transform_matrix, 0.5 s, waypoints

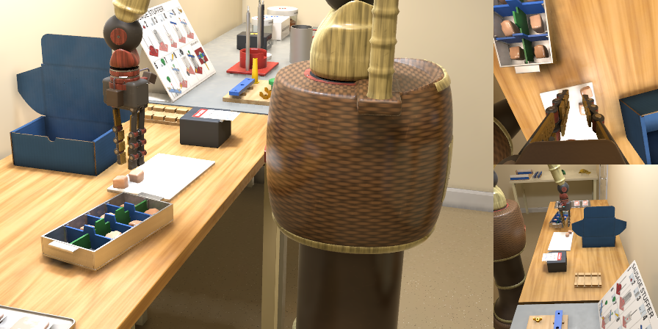R 508 31 88, 0 0 -100, 92 -40 0, 29. Camera 51 1584 673, 11 -93 -35, -99 -13 1
matrix: 0.402 0.915 -0.001 0.508 0.915 -0.402 0.003 0.031 0.002 -0.002 -1.000 0.088; gripper: 0.029

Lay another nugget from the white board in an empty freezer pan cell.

matrix: 0.412 0.911 -0.002 0.506 0.911 -0.412 -0.006 -0.021 -0.006 0.001 -1.000 0.065
